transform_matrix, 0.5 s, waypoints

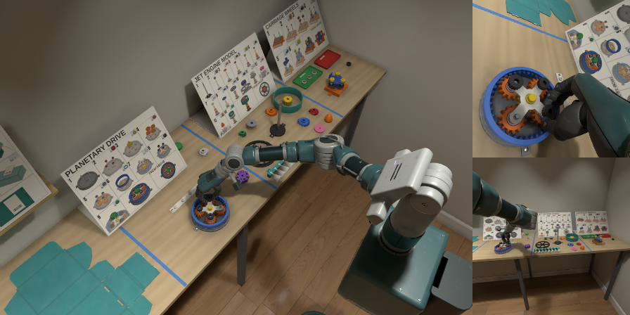R 660 -103 58, 0 0 -100, 66 75 0, 16, tips 15 33 124, 24 64 125, 6 64 125, -10 40 63, -21 39 57. Base. Camera 131 522 1351, 34 -51 -79, -84 -55 0
matrix: -0.749 0.663 -0.004 0.660 0.663 0.749 0.001 -0.103 0.004 -0.002 -1.000 0.058; gripper: 0.016; thumb: 0.015 0.033 0.124; index: 0.024 0.064 0.125; middle: 0.006 0.064 0.125; ring: -0.010 0.040 0.063; little: -0.021 0.039 0.057
base: 0.000 0.000 0.000

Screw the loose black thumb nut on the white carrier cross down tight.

matrix: -0.175 0.985 -0.006 0.658 0.985 0.175 0.000 -0.102 0.001 -0.006 -1.000 0.059; gripper: 0.002; thumb: 0.019 0.064 0.110; index: 0.022 0.047 0.119; middle: 0.005 0.048 0.118; ring: -0.010 0.040 0.059; little: -0.021 0.039 0.054
